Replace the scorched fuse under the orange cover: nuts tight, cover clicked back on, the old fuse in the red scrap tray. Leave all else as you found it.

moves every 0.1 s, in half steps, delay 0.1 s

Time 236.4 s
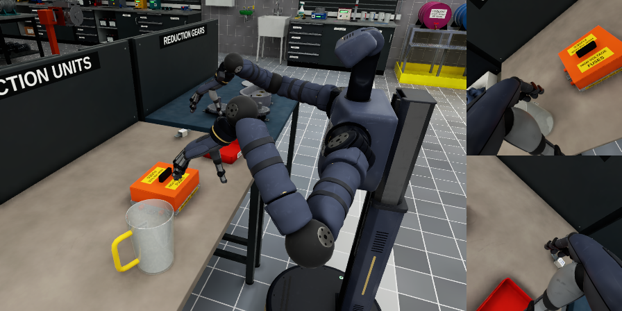C529 R476614551500600500403500526096t515488623i521606624m504606625r487607622l472604602e547599602 L482612427500600500597500475096t515512623i521394624m504394625r487393622l472396602e541613368

hold
R500496500 L500496500
R500490500e500490500 L500490500e500490500
R500480500e500480500 L500480500e502478499
R502470499e500470500 L501470502e502468499
R503462500e500464500 L503462500e498464501
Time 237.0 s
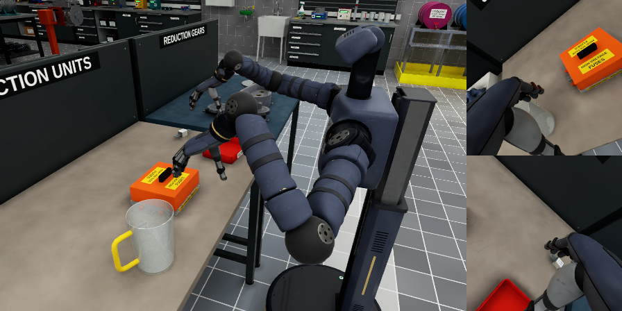C529 R476610551500600500403500526096t515488623i521606624m504606625r487607622l472604602e547595601 L482608427500600500597500475096t515512623i521394624m504394625r487393622l472396602e540609368

R501454502e500456500 L500454500e493462504
R500456500e499460498 L500456500e493466504
R500462500e499464498 L500462500e495468504
R500460500e500462500 L500460500e498462501
R500460500e500462500 L500462500e500460500
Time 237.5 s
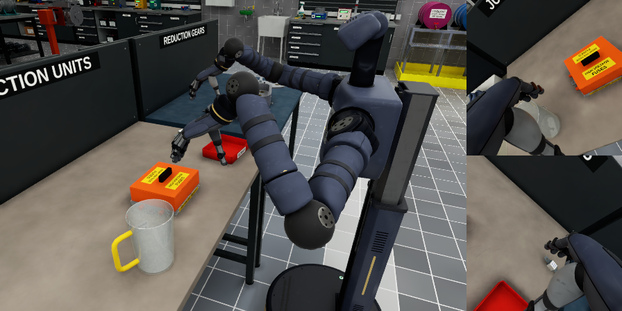C529 R476599551500600500403500526096t515488623i521606624m504606625r487607622l472604602e547584601 L482597427500600500597500474096t515512623i521394624m504394625r487393622l472396602e539599368

R500464500e500464500 L500464500e502462499
R500466500e500464500 L500464500e500464500
R500464500e500464500 L500464500e500464500
R500466500e500466500 L501466502e502466499
R500466500e500466500 L501466502e502466499
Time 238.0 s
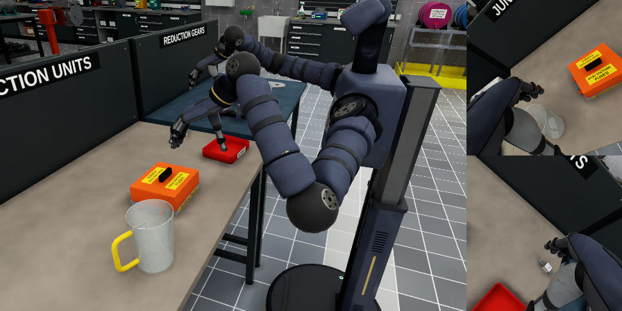C529 R476589551500600500403500526096t515488623i521606624m504606625r487607622l472604602e547575601 L482587427500600500597500474096t515512623i521394624m504394625r487393622l472396602e539589368

R501464502e500464500 L500464500e500464500
R501466502e501466502 L500466500e502466499
R500466500e500466500 L500464500e500466500
R500464500e500464500 L500464500e500464500
R500462500e500462500 L500464500e500464500
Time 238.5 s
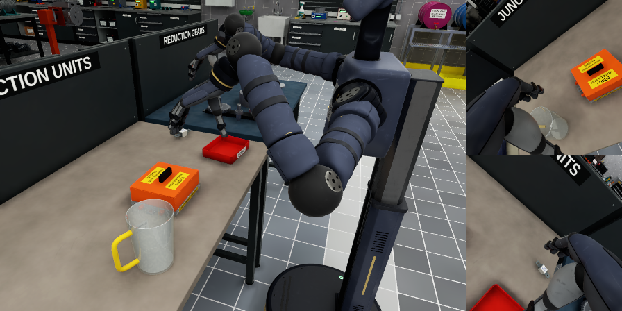C529 R476581551500600500403500526096t515488623i521606624m504606625r487607622l472604602e547567601 L482578427500600500597500474096t515512623i521394624m504394625r487393622l472396602e539582368

R500464500e500464500 L502464499e500464500
R502466499e500466500 L501466502e502466499
R502464499e500466500 L500464500e500464500
R500464500e500464500 L500464500e500464500
R500466500e500466500 L500466500e502466499
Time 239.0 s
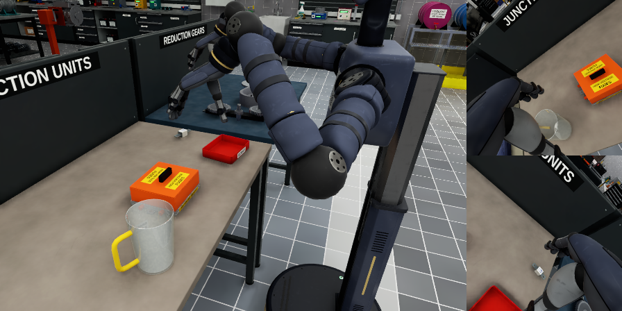C529 R476570551500600500403500526096t515488623i521606624m504606625r487607622l472604602e547555601 L482568427500600500597500474096t515512623i521394624m504394625r487393622l472396602e539570368

R501466502e500466500 L501466502e500466500
R501466502e501466502 L500466500e500466500
R500468500e500466500 L500466500e500466500
R500468500e500468500 L500468500e502466499
R500468500e500470500 L500468500e502468499
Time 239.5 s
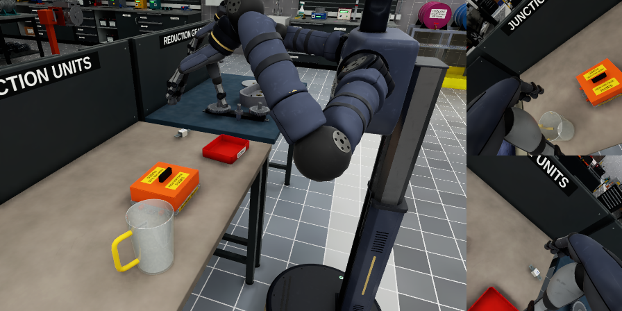C529 R476561551500600500403500526096t515488623i521606624m504606625r487607622l472604602e547546601 L482559427500600500597500474096t515512623i521394624m504394625r487393622l472396602e539561368

R500468500e500468500 L500468500e502468499
R500472500e501470502 L501472502e504468499
R500480500e501474502 L501480502e509468495
R501490502 L500490500
hold
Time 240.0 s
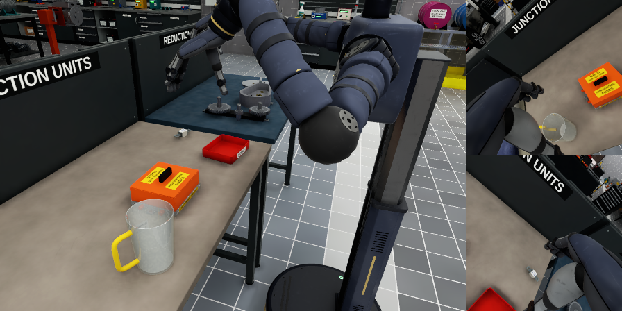C529 R476555551500600500403500526096t515488623i521606624m504606625r487607622l472604602e547540602 L482553428500600500597500475096t515512623i521394624m504394625r487393622l472396602e541553367

R500498500
L500498500
hold
hold
hold
Ri501500500r500487501l500497502
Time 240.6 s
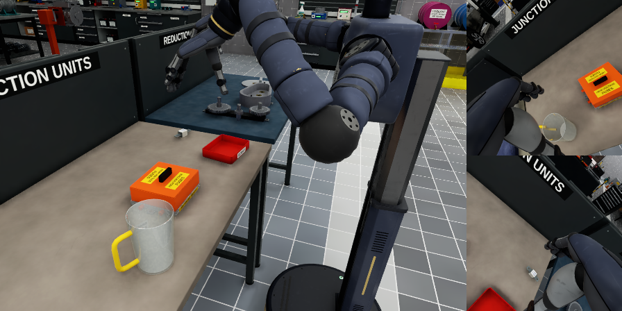C529 R476555551500600500403500526096t515488623i521606624m504606625r487607622l472604602e547540602 L482553427500600500597500474096t515512623i521394624m504394625r487393622l472396602e541554367

Ri502500500m501500500r500460494l502476507
Rm502500500r502439468l506444494
Ri502500500m502500500r503449451l507439465
Rr502475452l504461454
Rr501495473l502490464
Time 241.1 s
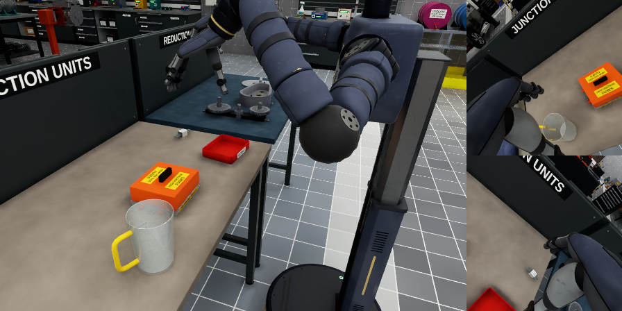C529 R476555551500600500403500526096t515488623i523605624m506606625r490541583l478541585e547540601 L482553427500600500597500474096t515512623i521394624m504394625r487393622l472396602e541554367

Rl500501488
Rl501500497
Rl501500498 B500500503
B501500512
B503500523
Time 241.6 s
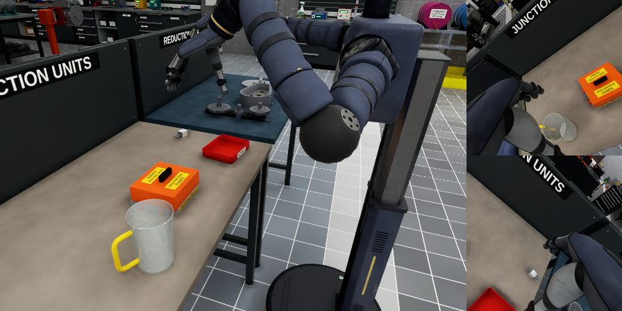C529 R475555550500600500403500525096t515488623i524605624m506606625r490540566l479538561e545540601 L483553427500600500597500475096t515512623i521394624m504394625r487393622l472396602e542554367

R499500496 L500500497 B505500535
Rl500501499 B505500544
L499502496 B506500553
L502500496 B507500561
R503498497 B508501568
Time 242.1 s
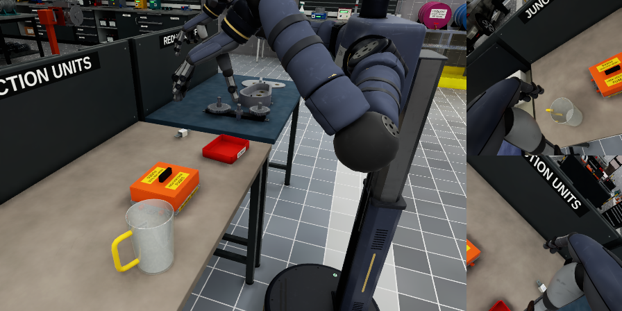C529 R465555529500600500401500510096t515488623i524605624m506606625r490540566l479539560e524540588 L491553408500600500600500490096t515512623i521394624m504394625r487393622l472396602e561553357

B509501573
L502500499 B510501577
R499500498 L500500497 B510501579
B510501581
B509501580
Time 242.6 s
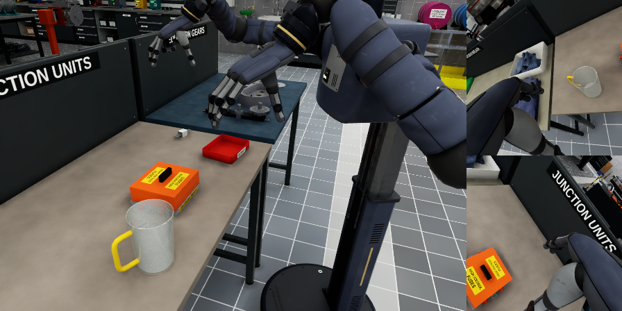C529 R454555486500600500402500482096t515488623i524605624m506606625r490540566l479539560e494540559 L514553378500600500598500518096t515512623i521394624m504394625r487393622l472396602e596553348

R503498500 B509501578
B509501574
B509501570
B508501564
B507501556
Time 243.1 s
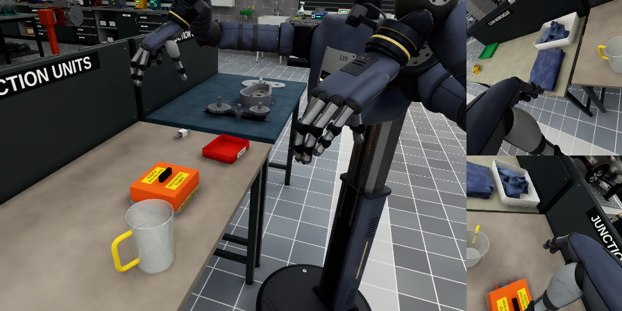C529 R457555443500600500411500455096t515488623i524605624m506606625r490540566l479539560e475540525 L544553355500600500589500545096t515512623i521394624m504394625r487393622l472396602e630553350

R500500503 L500500503 B505500547
B504500537
L498498504 B503500527
R500498506 B502500517
R497500505
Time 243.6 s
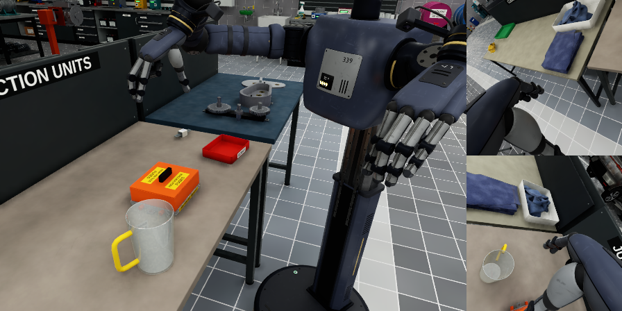C529 R463555421500600500418500443096t515488623i524605624m506606625r490540566l479539560e469540508 L561553347500600500582500557096t515512623i521394624m504394625r487393622l472396602e645553354

L497500503
hold
hold
hold
hold
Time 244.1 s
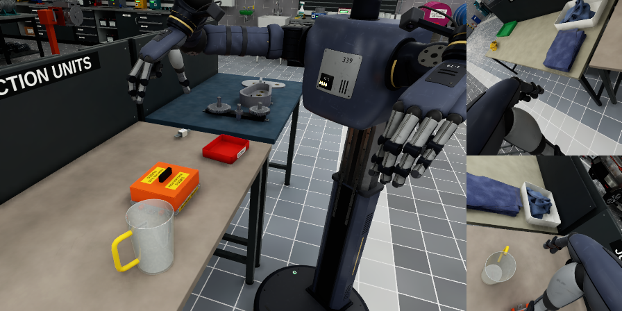C529 R463555421500600500418500442096t515488623i524605624m506606625r490540566l479539560e469540508 L561553347500600500582500558096t515512623i521394624m504394625r487393622l472396602e645554354

hold
hold
hold
hold
R502502499499500498500
R505506496496500495500
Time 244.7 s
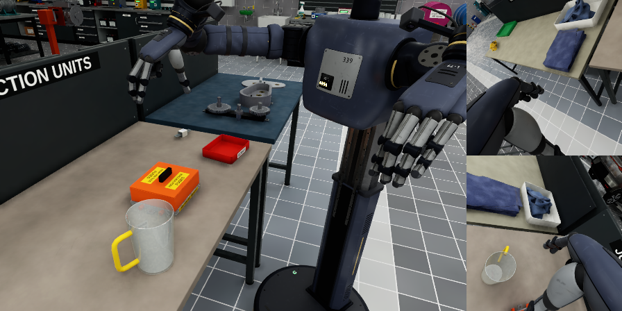C529 R463555421501600500418500442096t515488623i524605624m506606625r490540566l479539560e469540508 L561553347500600500582500558096t515512623i521394624m504394625r487393622l472396602e645554354

R509512495494500490500
R513516494491498487500e498512513
R516522491487500482500e496510517
R521526490484500475500e497518524
R526528488481502469500e498526520
